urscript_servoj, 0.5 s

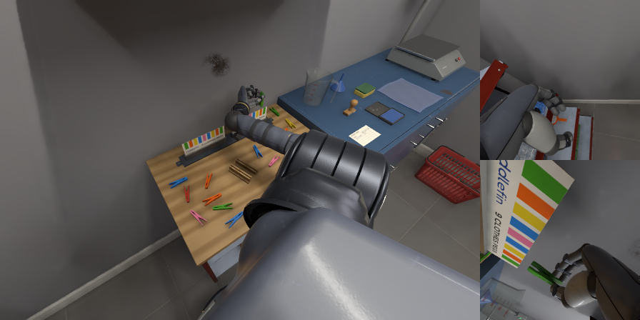R joints -2 48 1 85 -40 -72 5, 404 -730 173, -41 -91 -6, 91 -41 -2, 8, tips 15 35 123, 23 58 125, 6 57 124, -10 43 56, -22 42 51. L joints 53 67 -55 111 49 -71 53, 551 350 211, 0 0 -100, -98 -19 0, 36, tips 15 -21 124, 24 -72 125, 6 -73 125, -10 -40 66, -21 -39 60. Torso joints 809. Base. Head -58 52. Camera 90 -64 664, 33 -53 -79, -85 -53 0
servoj([-0.0319, 0.8359, 0.0235, 1.4777, -0.6976, -1.2599, 0.0853]) # right
rq_move(234) # right
set_thumb([0.015, 0.035, 0.123]) # right
set_index([0.023, 0.058, 0.125]) # right
set_middle([0.006, 0.057, 0.124]) # right
set_ring([-0.010, 0.043, 0.056]) # right
set_little([-0.022, 0.042, 0.051]) # right
servoj([0.9275, 1.1730, -0.9593, 1.9323, 0.8468, -1.2455, 0.9314]) # left
rq_move(158) # left
set_thumb([0.015, -0.021, 0.124]) # left
set_index([0.024, -0.072, 0.125]) # left
set_middle([0.006, -0.073, 0.125]) # left
set_ring([-0.010, -0.040, 0.066]) # left
set_little([-0.021, -0.039, 0.060]) # left
set_torso([0.809])
set_base([0.000, 0.000, 0.0000])
set_head([-1.0151, 0.9032])

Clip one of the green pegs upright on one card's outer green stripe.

servoj([-0.0464, 0.8483, 0.0347, 1.4486, -0.6752, -1.2288, 0.0852]) # right
rq_move(255) # right
set_thumb([0.019, 0.058, 0.114]) # right
set_index([0.021, 0.045, 0.119]) # right
set_middle([0.005, 0.047, 0.119]) # right
set_ring([-0.011, 0.043, 0.056]) # right
set_little([-0.021, 0.041, 0.051]) # right
servoj([0.9279, 1.1728, -0.9593, 1.9339, 0.8461, -1.2471, 0.9326]) # left
rq_move(159) # left
set_ring([-0.010, -0.041, 0.066]) # left
set_little([-0.021, -0.040, 0.060]) # left
set_base([0.000, 0.000, -0.0001])
